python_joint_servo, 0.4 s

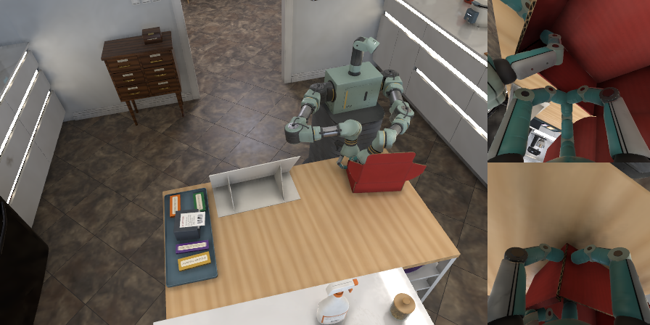R joints 90 44 -81 121 -139 117 132, 470 -193 22, 24 -2 -97, 10 99 0, 10, tips 0 -17 132, 12 6 129, -5 6 133. L joints 93 -15 -73 40 -114 101 88, 550 -215 79, -8 -44 -89, 43 79 -43, 0, tips 0 4 130, 5 -7 130, -8 -8 131. Torso joints 246. Base. Camera 1558 -893 1370, -69 9 -72, 21 97 -8
right.servo_j([1.565, 0.771, -1.418, 2.112, -2.423, 2.047, 2.303])
right.gripper.move(0.010)
right.move_thumb(0.000, -0.017, 0.132)
right.move_index(0.012, 0.006, 0.129)
right.move_middle(-0.005, 0.006, 0.133)
left.servo_j([1.615, -0.263, -1.265, 0.698, -1.982, 1.756, 1.530])
left.gripper.move(0.000)
left.move_thumb(0.000, 0.004, 0.130)
left.move_index(0.005, -0.007, 0.130)
left.move_middle(-0.008, -0.008, 0.131)
torso.move(0.246)
base.move(0.000, 0.000, 0.000)

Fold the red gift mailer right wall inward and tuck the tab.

right.servo_j([1.563, 0.771, -1.419, 2.111, -2.422, 2.044, 2.301])
right.gripper.move(0.000)
right.move_thumb(0.000, -0.001, 0.122)
right.move_index(-0.004, -0.003, 0.115)
right.move_middle(0.017, -0.004, 0.110)
left.servo_j([1.635, -0.324, -1.282, 0.571, -1.966, 1.785, 1.434])
left.move_thumb(0.000, 0.002, 0.130)
left.move_index(0.001, -0.001, 0.129)
left.move_middle(0.000, 0.000, 0.129)
torso.move(0.245)
